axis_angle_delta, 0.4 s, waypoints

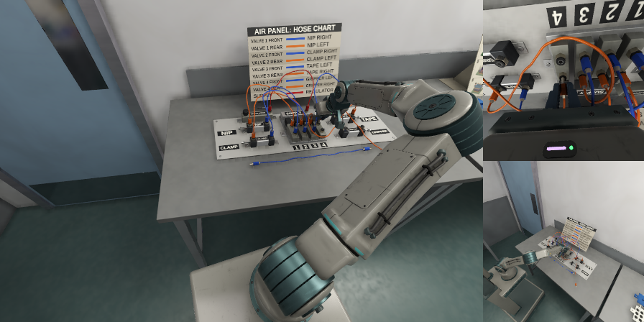R 589 -408 79, 49 -10 -87, 16 99 -2, 14. Base. Camera -7 130 657, 61 -19 -77, -30 -96 0

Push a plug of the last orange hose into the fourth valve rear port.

position: -0.4 0.1 -2.8; rotation: 0.44 0.90 0.00 2.9; gripper: 0.0
base: 0.0 0.0 0.1
